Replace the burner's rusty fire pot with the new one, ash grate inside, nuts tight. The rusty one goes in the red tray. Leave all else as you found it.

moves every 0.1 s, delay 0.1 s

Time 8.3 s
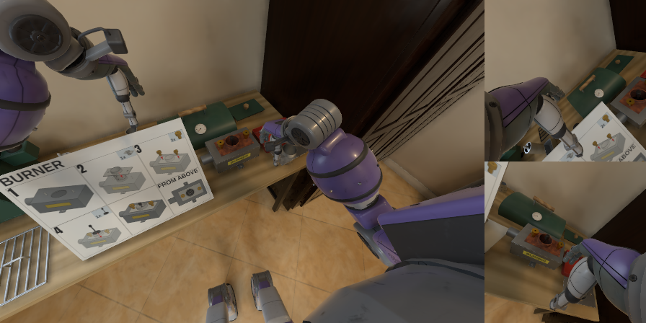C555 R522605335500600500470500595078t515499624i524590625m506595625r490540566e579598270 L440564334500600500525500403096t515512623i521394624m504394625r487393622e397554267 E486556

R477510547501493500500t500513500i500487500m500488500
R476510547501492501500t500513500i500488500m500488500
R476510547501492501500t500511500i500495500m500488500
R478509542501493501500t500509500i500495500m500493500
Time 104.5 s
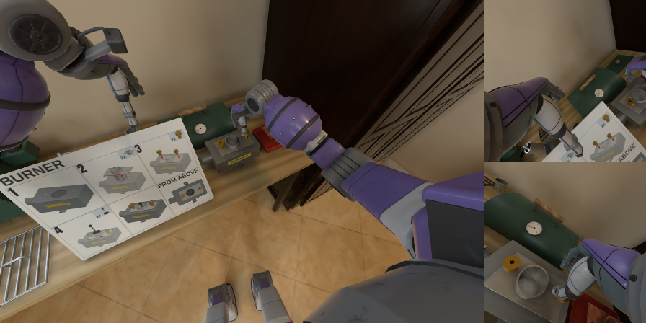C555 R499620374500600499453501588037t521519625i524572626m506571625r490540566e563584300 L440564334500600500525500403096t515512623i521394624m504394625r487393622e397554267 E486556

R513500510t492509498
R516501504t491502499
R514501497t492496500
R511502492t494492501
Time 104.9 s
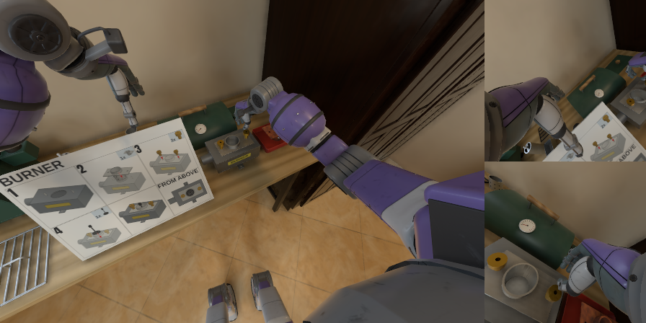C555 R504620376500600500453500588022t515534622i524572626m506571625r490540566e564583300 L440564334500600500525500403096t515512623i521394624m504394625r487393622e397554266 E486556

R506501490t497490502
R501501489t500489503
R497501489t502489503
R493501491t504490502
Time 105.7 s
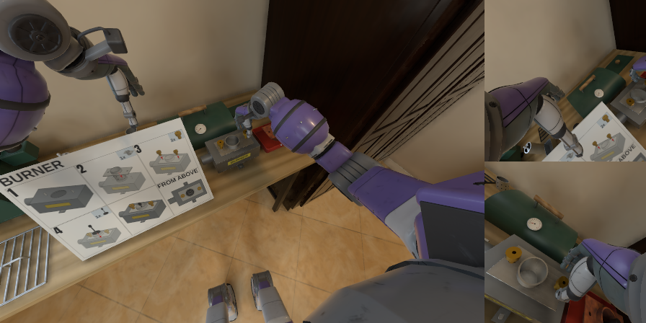C555 R502620371500600500453501588042t514514625i524572626m506571625r490540566e567585297 L440564334500600500525500403096t515512623i521394624m504394625r487393622e397554267 E486556

R493500509t504507499
R496500512t502510499
R502499513t499511499
R507499512t495512499
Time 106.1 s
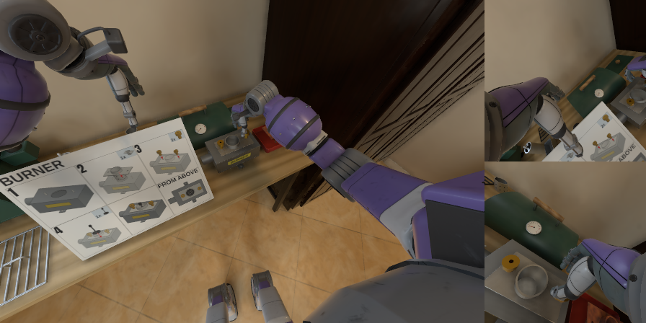C555 R500621374500600499453501588041t523516625i524572626m506571625r490540566e563584299 L440564334500600500525500403096t515512623i521394624m504394625r487393622e397554267 E486556

R512500509t492511499
R516500506t490507499
R517501499t487501499
R514502493t488494500
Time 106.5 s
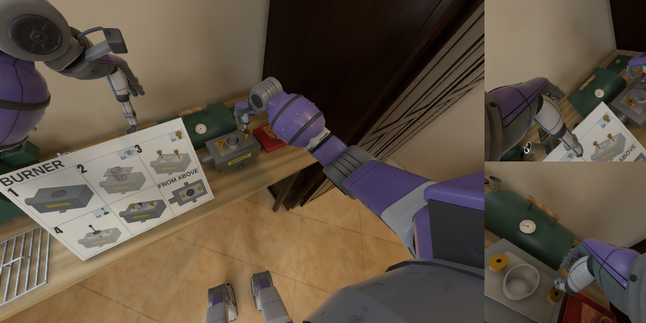C555 R503620376500600500454500589023t521534622i524572626m506571625r490540566e564583300 L440564334500600500525500403096t515512623i521394624m504394625r487393622e397554266 E486556

R508503489t491489501
R502502488t495487502
R497502489t499487503
R493501491t503490502
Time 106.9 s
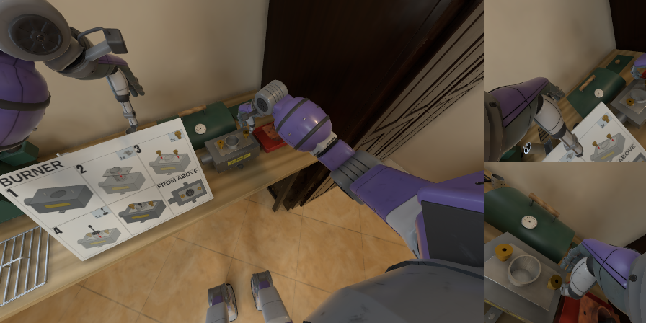C555 R506620373500600500453500588031t508525623i524572626m506571625r490540566e568584298 L440564334500600500525500403096t515512623i521394624m504394625r487393622e397554266 E486556

R491500494t505494501
R490500497t507498501
R490500502t506501501
R491500505t506504500
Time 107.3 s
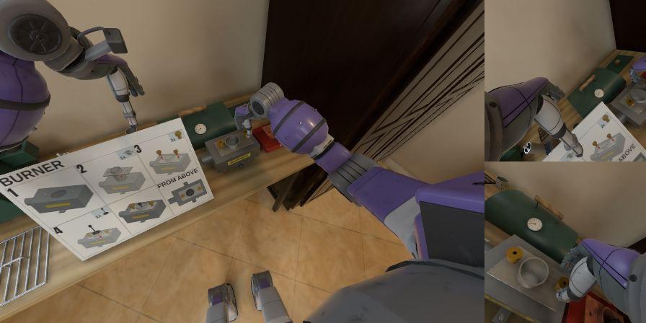C555 R502621370500600500453501588042t511514625i524572626m506571625r490540566e566585297 L440564334500600500525500403096t515512623i521394624m504394625r487393622e397554267 E486556

R492500509t506508500
R496500512t505511499
R501499514t502514499
R507500513t498516498
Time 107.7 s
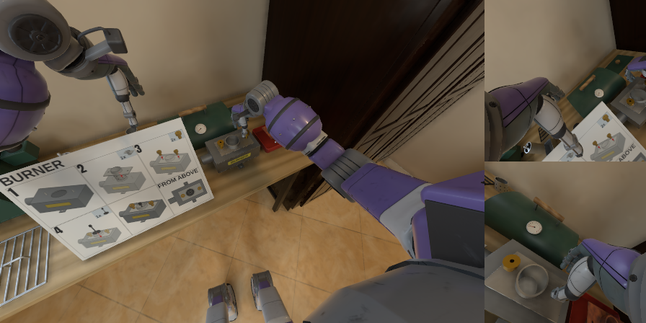C555 R500621374500600499453501588044t521513625i524572626m506571625r490540566e563585299 L440564334500600500525500403096t515512623i521394624m504394625r487393622e397554267 E486556

R512500509t494513498e508495503
R516500506
R517500501t488504500
R514502493t488497501
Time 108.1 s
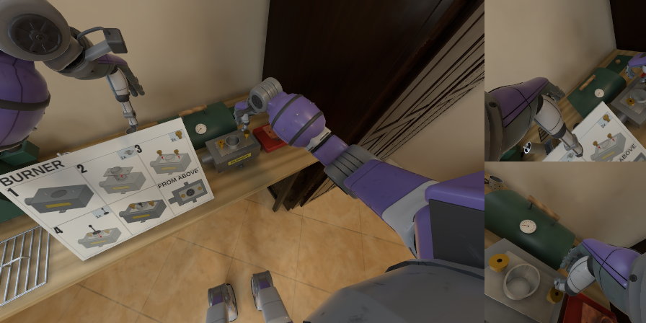C555 R503620376500600500454500589023t521533622i524572626m506571625r490540566e564583300 L440564334500600500525500403096t515512623i521394624m504394625r487393622e397554266 E486556

R508503489t490492502
R503503488t493487502
R498502489t498485503
R495502491t502485502
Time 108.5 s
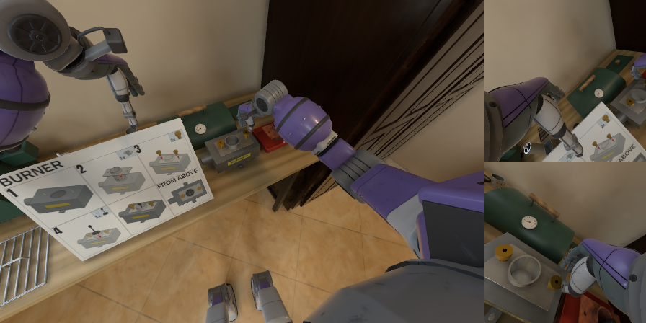C555 R506620373500600500453500588026t507531622i524572626m506571625r490540566e568584298 L440564334500600500525500403096t515512623i521394624m504394625r487393622e397554266 E486556

R492501494t506489502
R489500496t509493501
R488500500t510498501
R489500504t509503501
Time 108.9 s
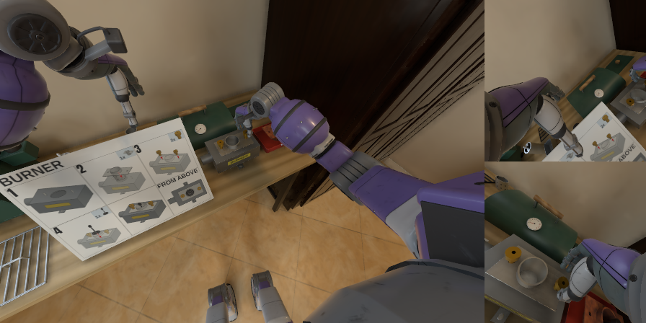C555 R502621371500600500453501588043t510514624i524572626m506571625r490540566e567585298 L440564334500600500525500403096t515512623i521394624m504394625r487393622e397554267 E486556

R493500508t507507500
R496500511t505510500
R501500513t502512499
R507500513t498514499
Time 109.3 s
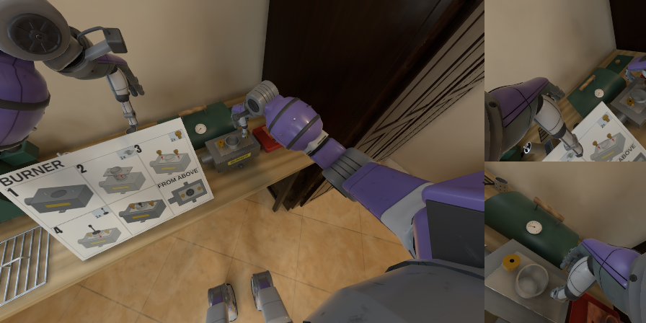C555 R500621373500600499453501588044t521513625i524572626m506571625r490540566e564584300 L440564334500600500525500403096t515512623i521394624m504394625r487393622e397554267 E486556

R512500510t494514498
R516500506t491511499
R517501500t489504499
R515503494t487497500
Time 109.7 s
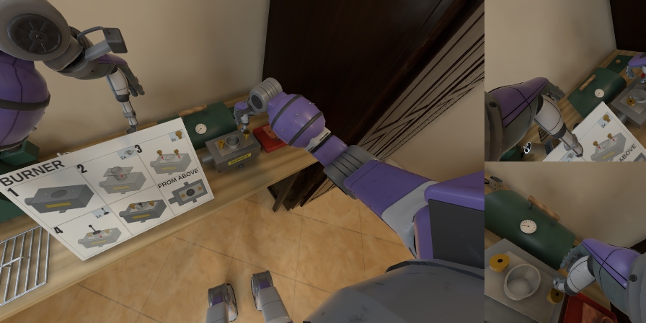C555 R503620376500600500454500589023t523534622i524572626m506571625r490540566e564583300 L440564334500600500525500403096t515512623i521394624m504394625r487393622e397554266 E486556

R509503489t488491501
R504503488t491486503
R499503489t496483504
R495502490t500484503
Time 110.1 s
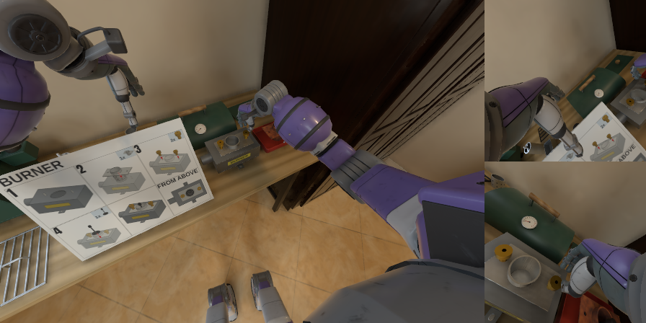C555 R506620373500600500453500588025t508531622i524572626m506571625r490540566e568584298 L440564334500600500525500403096t515512623i521394624m504394625r487393622e397554266 E486556

R491501493t505488502
R489500497t507493501
R490500501t507498501
R491500504t507503500
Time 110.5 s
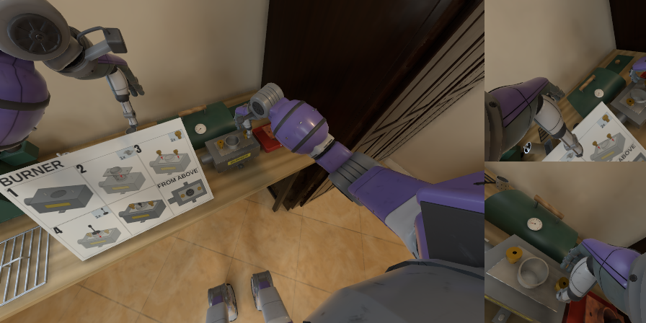C555 R502621371500600500453500588043t511513625i524572626m506571625r490540566e567585297 L440564334500600500525500403096t515512623i521394624m504394625r487393622e397554267 E486556

Rt505506500
R497500502t504509499
Rt502511499
Rt501512499
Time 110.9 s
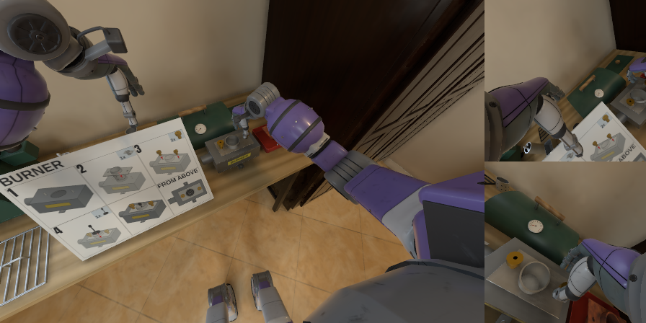C555 R500621371500600499453501588042t517514625i524572626m506571625r490540566e564585298 L440564334500600500525500403096t515512623i521394624m504394625r487393622e397554267 E486556

Rt500512499
Rt498511499
R501499503t497510499
R501499505t496509499
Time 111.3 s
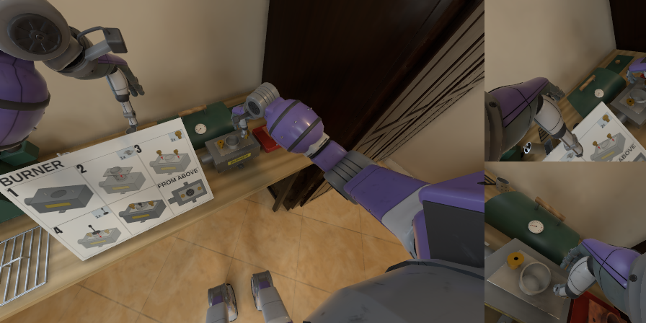C555 R500621371500600499453501588035t519521625i524572626m506571625r490540566e564585298 L440564334500600500525500403096t515512623i521394624m504394625r487393622e397554267 E486556

R501500507
R502500508t494506498
R503500508
R505500507t492502499
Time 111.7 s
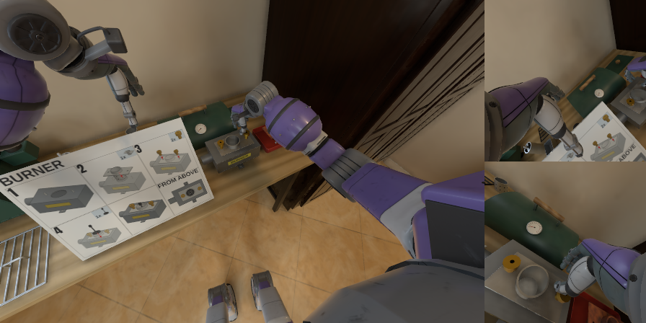C555 R500621373500600499453501588029t520527624i524572626m506571625r490540566e563584299 L440564334500600500525500403096t515512623i521394624m504394625r487393622e397554267 E486556

R506500507t491499500
R507500506t491496500
R507501505t492493501
R508501503t493490501
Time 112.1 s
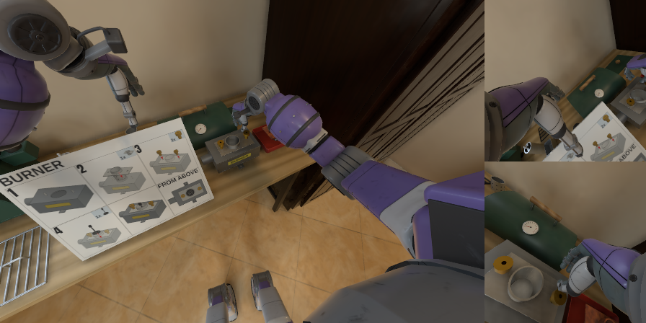C555 R501621376500600500453500588024t515532622i524572626m506571625r490540566e563583300 L440564334500600500525500403096t515512623i521394624m504394625r487393622e397554266 E486556

R509502501t495489501
R509502500t496487501
R509502498t498486502
R507502496t501486502
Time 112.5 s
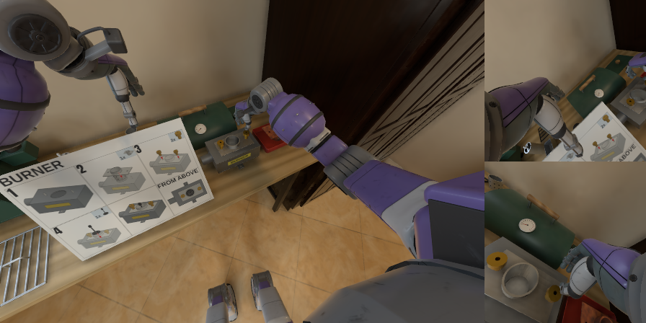C555 R503620377500600500453500588028t510528623i524572626m506571625r490540566e564583300 L440564334500600500525500403096t515512623i521394624m504394625r487393622e397554266 E486556

R506502494t503487502
R504501494t505490501
R503501494t506494501
R502500494t506499501
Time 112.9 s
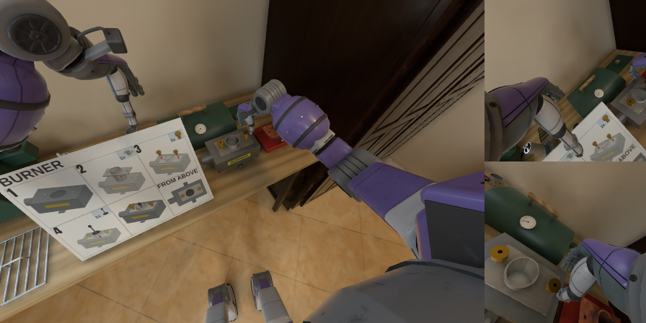C555 R505621375500600500453500588042t511515624i524572626m506571625r490540566e566584299 L440564334500600500525500403096t515512623i521394624m504394625r487393622e397554266 E486556

R501500494t506502501
R499500494t505504500
R497500495t504506500
R496500496t503507499
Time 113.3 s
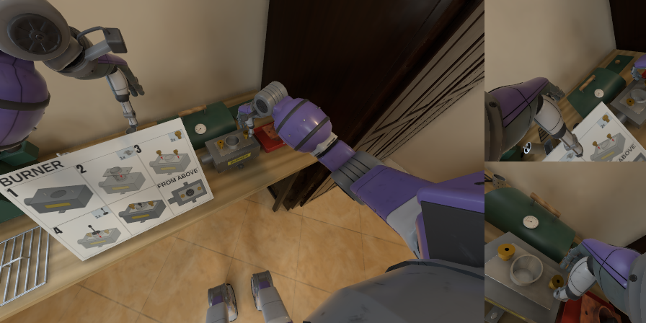C555 R505621372500600500453500588041t515515625i524572626m506571625r490540566e568584298 L440564334500600500525500403096t515512623i521394624m504394625r487393622e397554266 E486556

R495500496t502507499
R494500497t502508499
R493500498t502509499
R492500500t503509499
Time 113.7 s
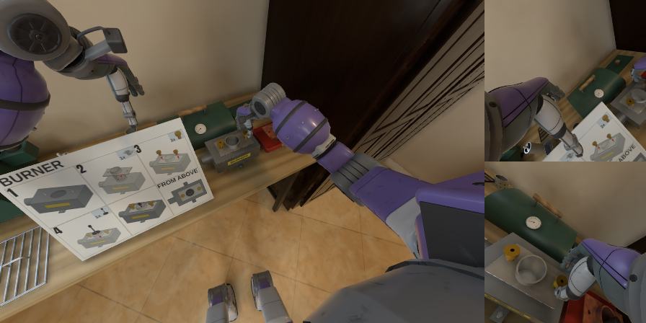C555 R504621371501600500453501588039t514517625i524572626m506571625r490540566e567585297 L440564334500600500525500403096t515512623i521394624m504394625r487393622e397554267 E486556

R492499502t504510499
R492499504t505512499
R492499504t506514499
R501500500500500500500t506517498
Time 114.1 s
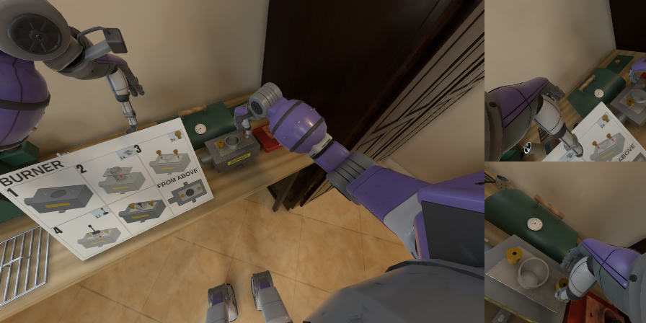C555 R502621371501600499453501588043t513514625i524572626m506571625r490540566e565585298 L440564334500600500525500403096t515512623i521394624m504394625r487393622e397554267 E486556

Rt507519498
R501500501t506519497
Rt504518497
Rt503518497
Rt503518497
R497500501t503519496
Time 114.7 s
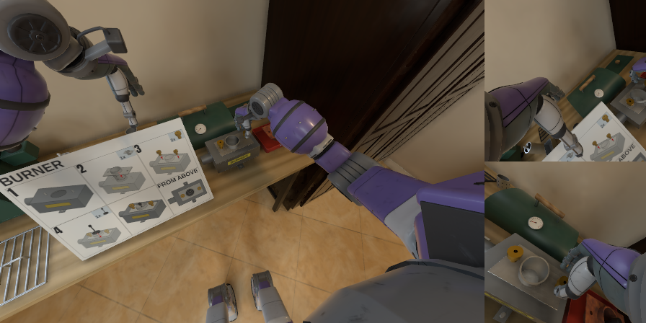C555 R503621370501600499453502588038t516519625i524572626m506571625r490540566e566585298 L440564334500600500525500403096t515512623i521394624m504394625r487393622e397554267 E486556

R495500494
R493500490t503519496
R495499492t502515497
R501500496t499504499
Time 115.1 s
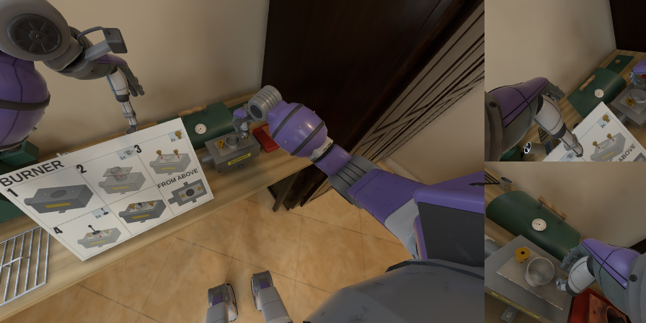C555 R501621367501600499453501588021t519535622i524572626m506571625r490540566e567586296 L440564334500600500525500403096t515512623i521394624m504394625r487393622e397554266 E486556

R510500499t497490502
R515501502500493500500t496486503
R511501502500473500500t497486502
R504500501500462500500t498491501
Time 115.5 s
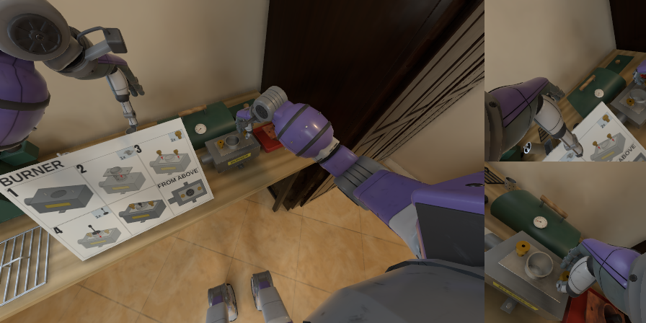C555 R505622367501600499446501584029t516527624i524572626m506571625r490540566e570586295 L440564334500600500525500403096t515512623i521394624m504394625r487393622e397554267 E486556

R501498501500474501500t499496500
R500499500500491501500t500499500
hold
hold
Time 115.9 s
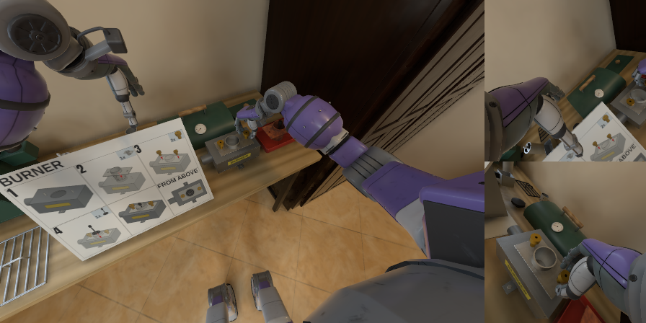C555 R506621367501600500422501563035t515522624i524572626m506571625r490540566e574581298 L440564334500600500525500403096t515512623i521394624m504394625r487393622e397554266 E486556

Rt500503500i500494499m500496500
Rt500504500i500493499m500495500
Rm500495500
Rt500503500i500496500m500495500
Rt500503500i500496500m499500500
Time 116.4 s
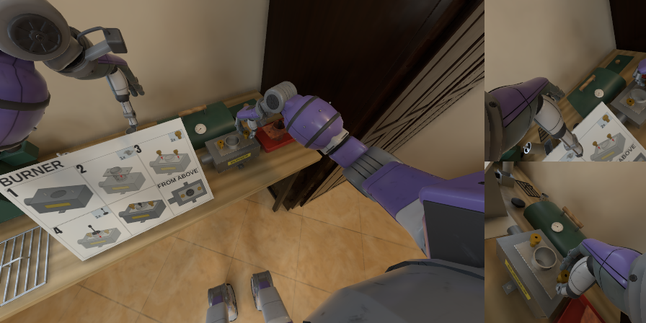C555 R506621367501600500423501563026t515525624i524565625m506567625r490540566e574581298 L440564334500600500525500403096t515512623i521394624m504394625r487393622e397554266 E486556

Rm500501500
R500501500500501499500t500503501i500501500
R500500500500503499500t500503501
R500500500500511500500t500504500
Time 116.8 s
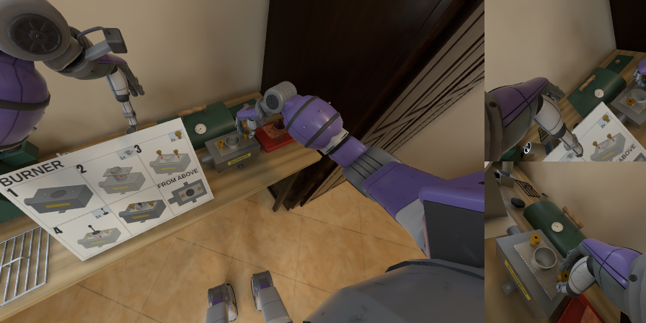C555 R505621367501600500423501564023t515528624i524564625m506567626r490540566e573581298 L440564334500600500525500403096t515512623i521394624m504394625r487393622e397554266 E486556

R500500500500520501500t500506500
R500500500500524500500t500507498i499497499m500497499
R500500500500525500500t502520493i498490497m499490496r500500498
R499500500500526500500t504530486i498484494m499484493r500500497
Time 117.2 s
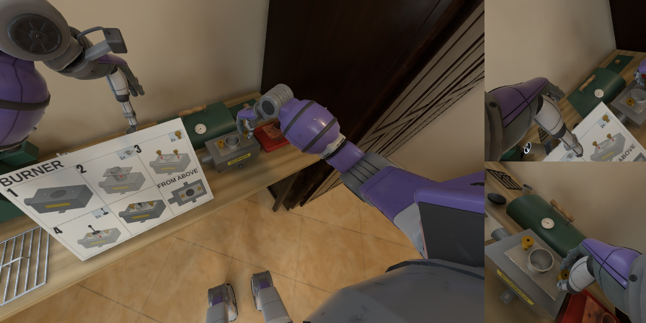C555 R506621367501600499440501580019t515532625i524565625m506567626r490540566e572584296 L440564334500600500525500403096t515512623i521394624m504394625r487393622e397554267 E486556

R500500500500526500500t505534484i498483494m499482492
R501499501500526499500r500500497
R501499501500526499500r500500497
R501499501500525499500
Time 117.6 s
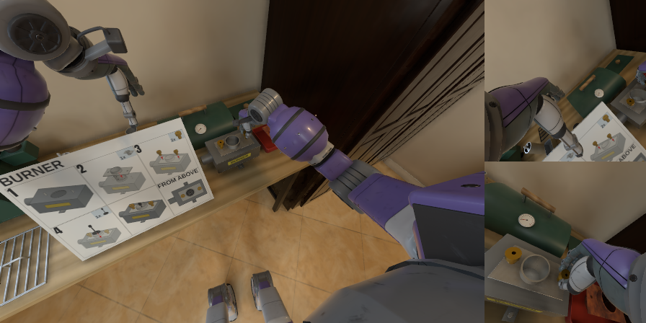C555 R505621367500600499474501597015t513534624i525562624m506567625r490541562e566588294 L440564334500600500525500403096t515512623i521394624m504394625r487393622e397554266 E486556

R501499500500525500500t508533484r500500497
R501499501500526500500
R502499501500525499500t511532485m500482492r500501497
R502499500500519499500
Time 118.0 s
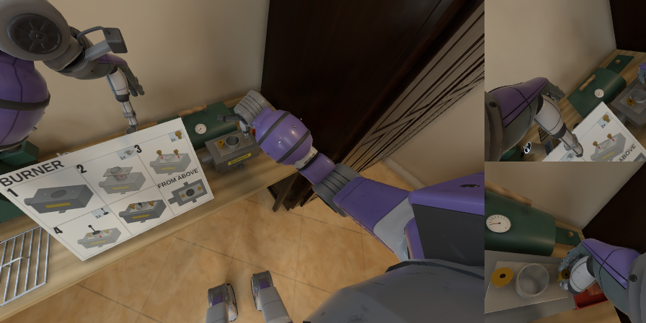C555 R505621367499600499511501599014t510535623i525561624m506566625r490541559e557591293 L440564334500600500525500403096t515512623i521394624m504394625r487393622e397554266 E486556

R503499500500513499500t513532484
R503499500500510499500t514532484r500501499
R501500500500499500500
hold
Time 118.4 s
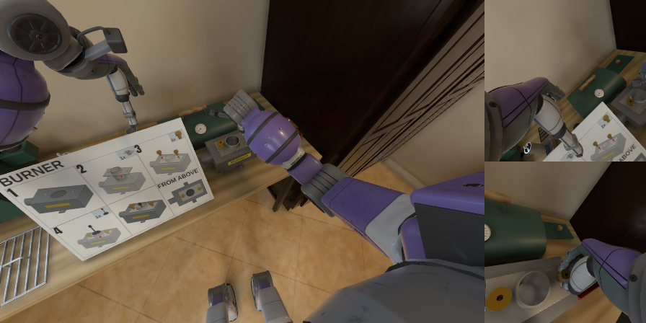C555 R505621367500600499532501595013t510535623i526561624m507567625r490542557e551591293 L440564334500600500525500403096t515512623i521394624m504394625r487393622e397554266 E486556

hold
Rt514532484i495485494m498481492r500501499
hold
Rt513527489i496488496m499484494
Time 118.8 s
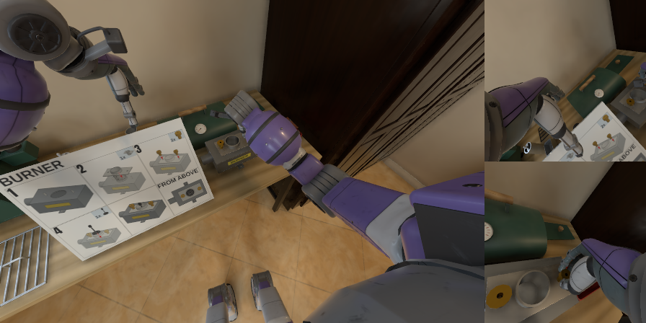C555 R505621367499600499528501596014t511535623i525561624m506567625r490543556e552591293 L440564334500600500525500403096t515512623i521394624m504394625r487393622e397554266 E486556

Rt505510497i499495499m501494498
Rt500499500i501500500m501500500r500499501
R501500500t500499500i501501500m501501500
Rt500499500i500502500m501502500
Rt501499500i500502500m500502500
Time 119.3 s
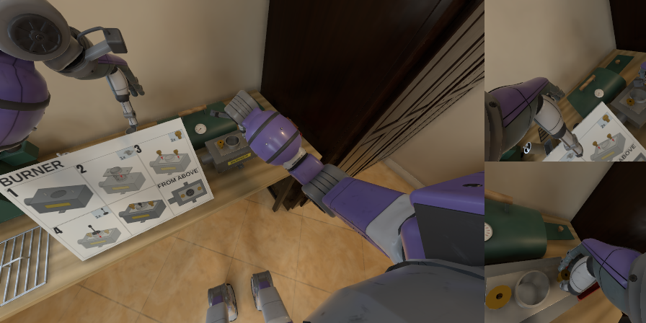C555 R505621367500600499528501596018t510532624i527563625m507568625r490542556e552591293 L440564334500600500525500403096t515512623i521394624m504394625r487393622e397554266 E486556

R500499499500501500500t501495500i499505500m500505500r500500501
R500488499t503489500i498509500m500506500r500499505
R501476500500499500500t503491500i498509500m500504500r500498506
R509474505500494500500t503495500i498505500m499500500r500498506
